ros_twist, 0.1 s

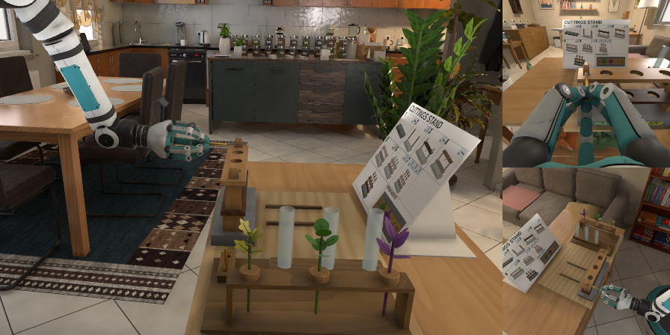R 674 419 168, 100 0 -9, -8 -59 -81, 2, tips 0 -9 146, 8 -3 145, 6 8 145, -6 8 145, -8 -3 146. Base. Camera 816 -677 475, -1 95 -32, 100 2 2

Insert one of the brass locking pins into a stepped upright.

twist: {linear: {x: 0.065, y: 0.001, z: -0.011}, angular: {x: 0.00, y: 0.00, z: 0.00}}
gripper: {position: 0.000}
thumb: {thumb_x: 0.000, thumb_y: 0.000, thumb_z: 0.000}
index: {index_x: 0.000, index_y: 0.000, index_z: 0.000}
middle: {middle_x: 0.001, middle_y: 0.010, middle_z: 0.010}
ring: {ring_x: -0.010, ring_y: 0.001, ring_z: 0.000}
little: {little_x: 0.000, little_y: 0.000, little_z: 0.000}
cmd_vel: {linear: {x: 0.000, y: 0.000}, angular: {z: 0.00}}
